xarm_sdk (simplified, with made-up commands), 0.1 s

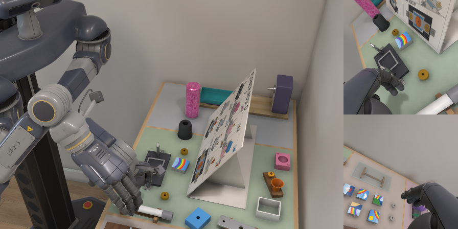R 514 -295 347, 0 0 -100, 100 0 0, 96, tips 15 -12 123, 21 106 124, 4 106 125, -13 107 122, -28 104 102. L 440 -87 84, 3 -16 -99, 17 -97 16, 66, tips 15 -8 124, 24 -89 126, 6 -89 125, -10 -40 66, -21 -39 59. Base. Camera 874 -720 1001, -36 69 -63, 89 47 0
right.set_servo_cartesian([514.4, -295.4, 347.0, -179.9, -0.2, 90.0])
right.set_gripper_position(850)
right.move_thumb(15.0, -12.0, 123.1)
right.move_index(21.1, 105.6, 124.2)
right.move_middle(4.0, 106.3, 125.3)
right.move_ring(-12.5, 106.7, 121.6)
right.move_little(-28.1, 104.4, 102.2)
left.set_servo_cartesian([439.8, -87.0, 84.3, 170.9, -0.2, 9.8])
left.set_gripper_position(581)
left.move_thumb(15.0, -8.2, 124.2)
left.move_index(23.8, -89.2, 125.6)
left.move_middle(5.9, -88.5, 125.2)
left.move_ring(-9.6, -40.3, 65.9)
left.move_little(-21.1, -38.8, 59.5)
base.move(0.0, 0.0, 0.0)

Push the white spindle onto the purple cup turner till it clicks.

right.set_servo_cartesian([514.4, -295.3, 347.2, -179.8, -0.2, 90.0])
right.move_thumb(14.9, -12.0, 123.1)
left.set_servo_cartesian([439.0, -93.3, 72.2, 170.3, -0.1, 11.4])
left.set_gripper_position(610)
left.move_thumb(15.1, -4.3, 124.4)
left.move_index(23.8, -89.1, 125.6)
left.move_middle(5.9, -89.6, 125.2)
left.move_ring(-9.8, -39.9, 65.9)
left.move_little(-21.4, -38.8, 59.7)
base.move(0.0, -0.1, 0.0)
